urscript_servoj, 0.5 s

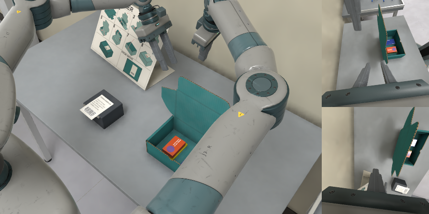R joints 100 4 -93 57 100 -76 141, 768 79 338, 17 24 -96, -98 0 -18, 0. L joints 95 37 -102 69 125 -69 -65, 733 197 262, -1 -50 -86, -100 0 1, 40. Torso joints 779. Base. Camera 44 -370 1038, 49 44 -75, 65 -76 -1
servoj([1.7381, 0.0627, -1.6302, 0.9897, 1.7456, -1.3196, 2.4693]) # right
rq_move(255) # right
servoj([1.6665, 0.6471, -1.7809, 1.2109, 2.1765, -1.2102, -1.1333]) # left
rq_move(176) # left
set_torso([0.779])
set_base([0.000, 0.000, 0.0000])

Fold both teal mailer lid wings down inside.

servoj([1.7265, 0.0461, -1.6294, 0.9408, 1.7495, -1.3232, 2.4382]) # right
servoj([1.6536, 0.6262, -1.7781, 1.1660, 2.1841, -1.2231, -1.1535]) # left
set_base([-0.063, -0.003, 0.0109])
